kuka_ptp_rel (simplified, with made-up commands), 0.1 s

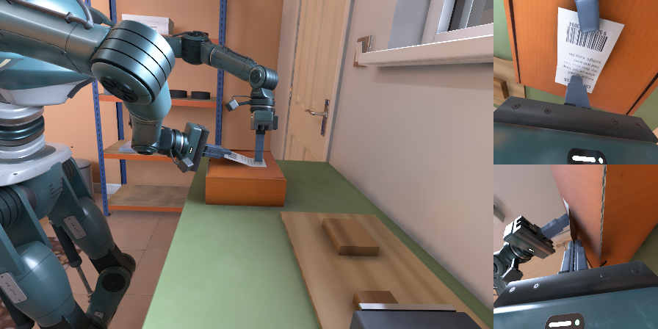R joints 80 20 -126 115 -20 -75 35, 468 18 91, 88 42 -24, -27 1 -96, 0. L joints 92 11 -108 63 108 -67 47, 558 21 84, 0 -20 -98, 0 98 -20, 0. Torso joints 446. Base. Camera 464 -734 299, 8 95 -30, 100 -6 7

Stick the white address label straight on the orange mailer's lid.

R: GRIP(0.4)
L: PTP_REL {A1 -0.14, A2 -0.08, A3 -0.02, A4 -0.11, A5 -0.06, A6 0.08, A7 -0.02}
L: GRIP(0.3)
